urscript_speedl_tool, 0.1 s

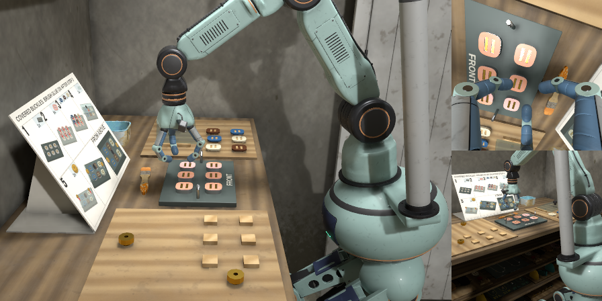R -112 456 1125, 5 100 -1, -97 5 22, 45, tips 0 -33 138, 25 14 132, -26 15 132. Base. Camera 539, 1 36 93, 100 -3 0

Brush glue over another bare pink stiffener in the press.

speedl(in_tool([0.018, 0.037, 0.000, 0.02, -0.07, -0.34]), a=5)
rq_move(167)
set_thumb([0.000, 0.000, 0.000])
set_index([0.000, 0.000, 0.000])
set_middle([0.000, 0.000, 0.000])
set_base([0.000, 0.000, 0.00])
